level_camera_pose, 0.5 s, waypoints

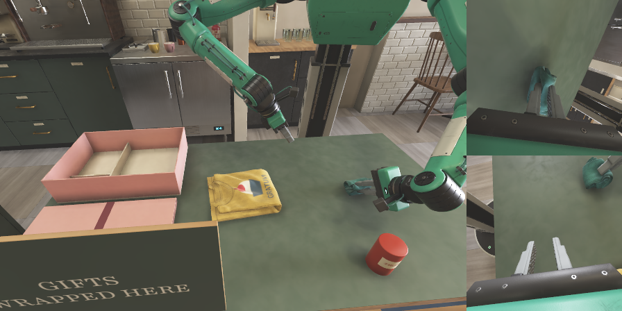R 186 422 661, 58 82 5, 7 1 -100, 30. L 389 504 488, -25 66 71, -22 -75 63, 12. Base. Camera 541, -1 61 79, 100 2 0
R547605415558582505507501400030 L597626372475566571478425563012 B500500500

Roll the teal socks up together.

L598626370475566571478425562028
